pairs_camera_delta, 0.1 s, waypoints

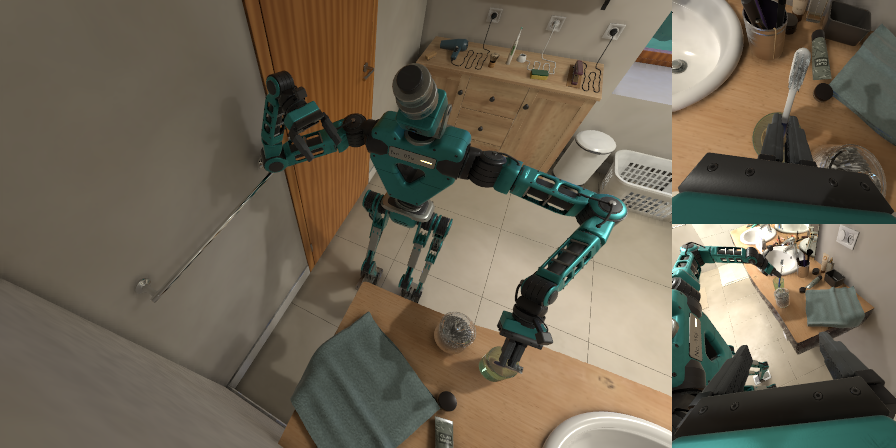R -35 -214 857, 57 82 8, -72 55 -42, 94. L 445 357 791, -22 94 26, -92 -29 27, 10. Camera 997, -5 -59 -80

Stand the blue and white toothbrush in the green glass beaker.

L: position x=+1 y=+12 z=+16 rotation rx=+0.1 ry=+0.5 rz=+0.3 grip=-10
